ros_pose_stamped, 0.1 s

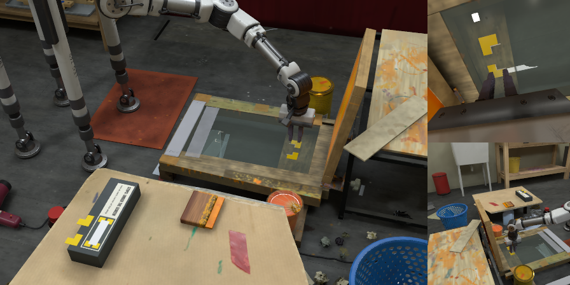R 829 -19 128, 0 0 -100, -100 6 0, 19. Base. Camera 958 -1358 1359, -22 70 -68, 97 25 -5
pose: {position: {x: 0.8285, y: -0.0186, z: 0.1276}, orientation: {x: 0.686, y: -0.728, z: 0.001, w: 0.002}}
gripper: {position: 0.0189}
base: {forward: 0.0000, left: 0.0000, turn_left: 0.000}

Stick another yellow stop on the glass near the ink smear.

pose: {position: {x: 0.8021, y: -0.0438, z: 0.1556}, orientation: {x: 0.657, y: -0.754, z: 0.001, w: 0.002}}
gripper: {position: 0.0239}
base: {forward: -0.0001, left: 0.0000, turn_left: 0.000}
